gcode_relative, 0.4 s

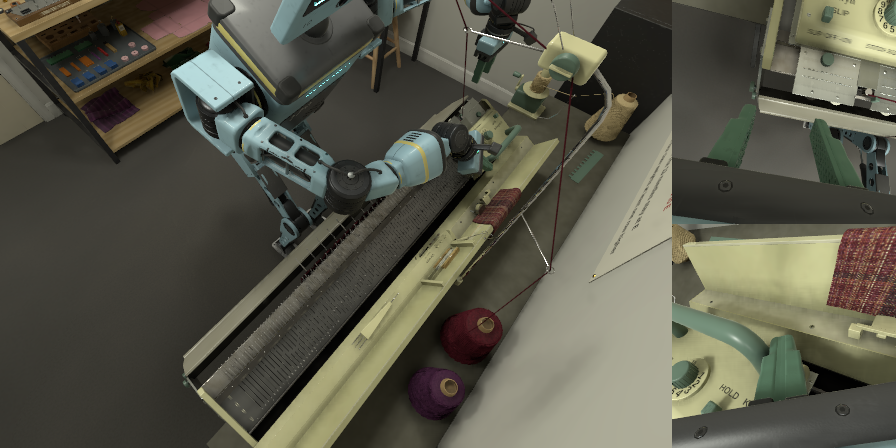R 588 214 878, 50 55 -67, 50 -81 -30, 0. L 414 414 984, 3 -1 -100, -2 -100 1, 52. Base. Camera 666 -564 1673, -31 38 -87, 76 65 1

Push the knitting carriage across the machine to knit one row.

T1 G91 G1 X-0.1 Y22.4 Z-0.1 A0.6 B-0.2 C0.4 S0.2
